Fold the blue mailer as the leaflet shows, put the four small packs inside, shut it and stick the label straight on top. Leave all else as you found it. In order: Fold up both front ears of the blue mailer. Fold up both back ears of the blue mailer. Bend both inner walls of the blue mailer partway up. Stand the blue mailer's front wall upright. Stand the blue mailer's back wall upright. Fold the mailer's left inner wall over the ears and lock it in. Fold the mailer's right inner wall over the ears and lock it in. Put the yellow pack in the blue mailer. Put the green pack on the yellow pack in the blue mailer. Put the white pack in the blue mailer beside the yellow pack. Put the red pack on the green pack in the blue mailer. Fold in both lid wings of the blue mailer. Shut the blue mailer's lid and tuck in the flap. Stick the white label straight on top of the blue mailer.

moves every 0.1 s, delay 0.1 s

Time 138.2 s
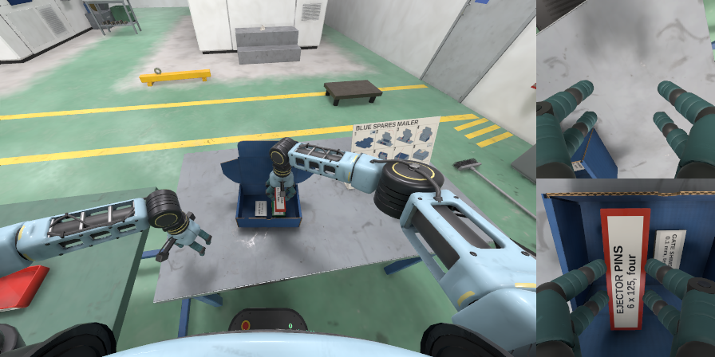C550 R511645351500600500400500500034t519475631i519526631m481526631r481475631e565570300 L439645303500600500406500533061t519539631i519461631m481461631r481539631e378569261 E500550

hold
R502499499
R503499499
hold
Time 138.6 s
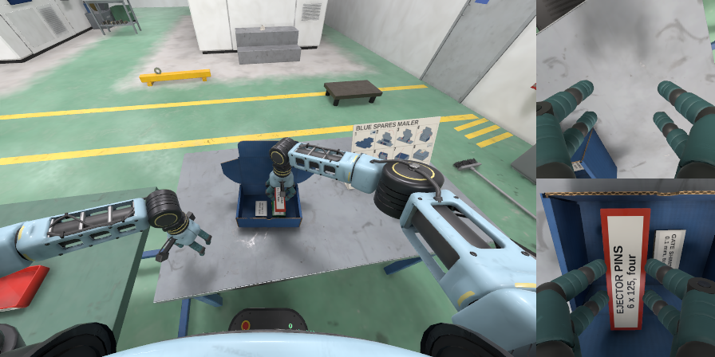C550 R511645351500600500400500500034t519475631i519526631m481526631r481475631e565570300 L439645303500600500406500533061t519539631i519461631m481461631r481539631e379569261 E500550

hold
hold
R501516498
R500533497
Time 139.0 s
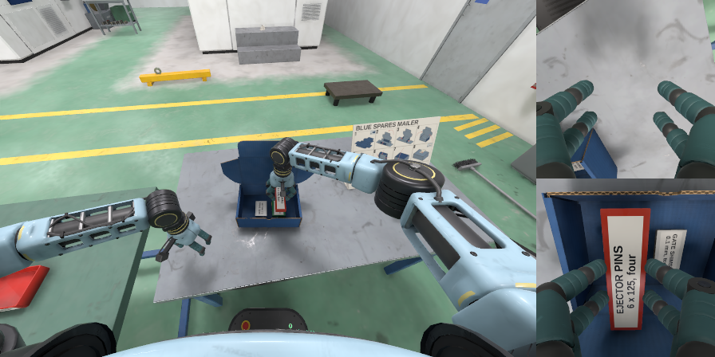C550 R511645351500600500400500500034t519475631i519526631m481526631r481475631e566570300 L439645303500600500406500533061t519539631i519461631m481461631r481539631e378569261 E500550

R500544496
R500545496
R500537496
R500527497
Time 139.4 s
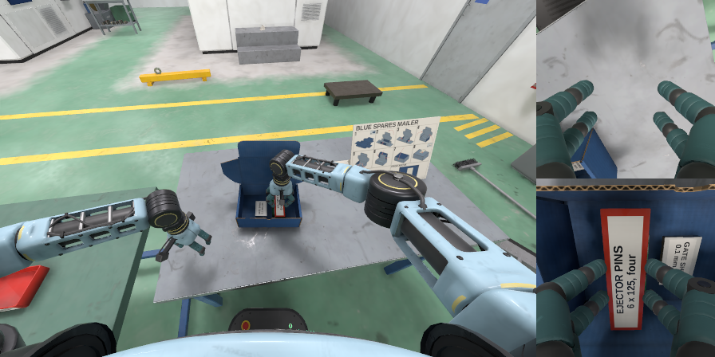C550 R511659350500600499400500500034t519475631i519526631m481526631r481475631e562576298 L439645303500600500406500533061t519539631i519461631m481461631r481539631e378569261 E500550

R501515498
hold
hold
hold
